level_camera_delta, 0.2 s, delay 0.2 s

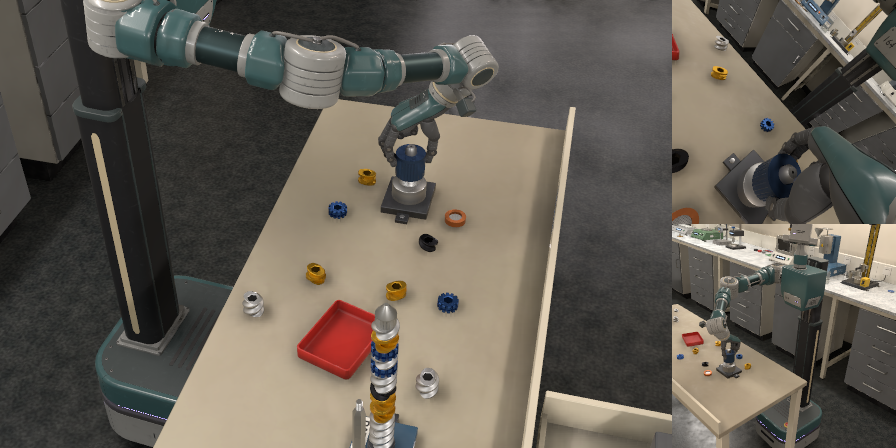R 130 1035 1410, 2 100 2, -100 2 1, 48, tips 14 15 124, 24 78 125, 6 77 125, -10 41 58, -21 41 52. Base. Camera 1919, -1 65 76, 100 1 0

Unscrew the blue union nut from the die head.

R500501498497401499485t502520497i499491499m500490498r499501499l500501499 B500500500
